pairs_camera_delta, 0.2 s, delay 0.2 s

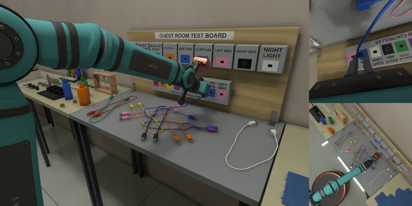R 233 -44 886, 59 25 76, -73 -23 64, 16. Camera 446, -5 -92 -39

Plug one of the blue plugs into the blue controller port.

position x=+21 y=-3 z=+24 rotation rx=+0.0 ry=-5.2 rz=-2.5 grip=-16
